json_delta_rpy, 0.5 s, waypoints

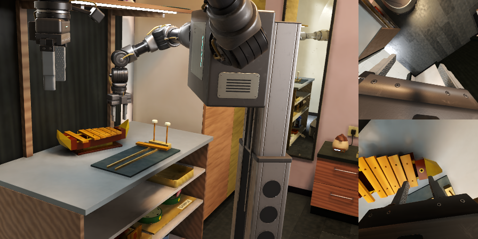R 389 -617 135, 0 0 -100, -83 -56 0, 51. L 497 393 466, 0 0 -100, 0 100 0, 110. Base. Camera 350 1194 588, -14 -96 -24, -99 13 5

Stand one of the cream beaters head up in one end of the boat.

{"right": {"position": {"x": -170.9, "y": 41.0, "z": 27.0}, "rotation": {"roll": 0.2, "pitch": 0.0, "yaw": 0.5}}, "left": {"position": {"x": -0.6, "y": -0.1, "z": 0.4}, "rotation": {"roll": 0.0, "pitch": -0.1, "yaw": 0.0}}, "base": {"forward": -0.1, "left": 0.0, "turn_left": 0.0}}
